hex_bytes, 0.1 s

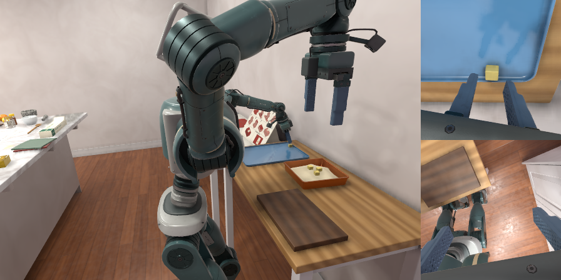R 231 131 515, 0 100 0, 5 0 -100, 110. L 443 511 1380, 34 94 -2, 9 -1 100, 36. Base. Camera 563, -2 33 94, 100 5 0

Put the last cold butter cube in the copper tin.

80080080080080080000080F80A82F8057F882AABA800800800
